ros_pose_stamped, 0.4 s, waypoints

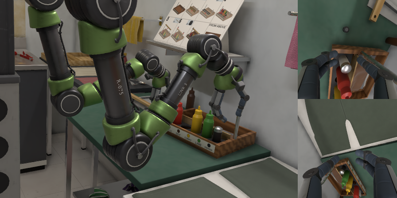R 532 -225 226, 24 -5 -97, -94 24 -24, 39, tips 0 -28 145, 12 27 146, -12 27 146. L 604 224 113, 26 6 -96, 93 24 27, 47, tips 0 32 146, 12 -32 147, -12 -32 146. Base. Camera -210 -881 532, 53 80 -28, 84 -53 10
right_pose: {position: {x: 0.5317, y: -0.2251, z: 0.2262}, orientation: {x: -0.610, y: 0.782, z: -0.096, w: 0.078}}
right_gripper: {position: 0.0388}
right_thumb: {thumb_x: 0.0000, thumb_y: -0.0284, thumb_z: 0.1453}
right_index: {index_x: 0.0115, index_y: 0.0275, index_z: 0.1464}
right_middle: {middle_x: -0.0115, middle_y: 0.0274, middle_z: 0.1464}
left_pose: {position: {x: 0.6044, y: 0.2243, z: 0.1129}, orientation: {x: 0.606, y: 0.784, z: 0.104, w: 0.085}}
left_gripper: {position: 0.0470}
left_thumb: {thumb_x: 0.0000, thumb_y: 0.0324, thumb_z: 0.1456}
left_index: {index_x: 0.0115, index_y: -0.0315, index_z: 0.1465}
left_middle: {middle_x: -0.0115, middle_y: -0.0317, middle_z: 0.1463}
base: {forward: 0.0000, left: 0.0000, turn_left: 0.000}

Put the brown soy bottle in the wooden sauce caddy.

right_pose: {position: {x: 0.5318, y: -0.2252, z: 0.2261}, orientation: {x: -0.610, y: 0.782, z: -0.096, w: 0.078}}
right_gripper: {position: 0.0390}
right_thumb: {thumb_x: 0.0000, thumb_y: -0.0279, thumb_z: 0.1453}
right_index: {index_x: 0.0115, index_y: 0.0270, index_z: 0.1464}
left_pose: {position: {x: 0.6142, y: 0.2957, z: 0.1141}, orientation: {x: 0.571, y: 0.802, z: 0.143, w: 0.102}}
left_gripper: {position: 0.0555}
left_thumb: {thumb_x: 0.0000, thumb_y: 0.0368, thumb_z: 0.1456}
left_index: {index_x: 0.0115, index_y: -0.0358, index_z: 0.1465}
left_middle: {middle_x: -0.0115, middle_y: -0.0351, middle_z: 0.1463}
base: {forward: 0.0000, left: 0.0002, turn_left: 0.000}
